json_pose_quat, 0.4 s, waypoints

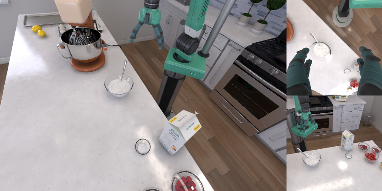R 354 -205 332, 0 0 -100, 0 100 0, 126, tips 18 -74 147, 18 74 147, -18 74 147, -18 -74 147. Camera 942 -56 652, -62 -14 -77, -32 94 9
{"arm": {"position": [0.354, -0.205, 0.332], "rotation": [0.000, 0.000, -1.000, 0.000], "gripper": 0.126, "thumb": [0.018, -0.074, 0.147], "index": [0.018, 0.074, 0.147], "middle": [-0.018, 0.074, 0.147], "ring": [-0.018, -0.074, 0.147]}}

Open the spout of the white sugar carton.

{"arm": {"position": [0.354, -0.205, 0.318]}}
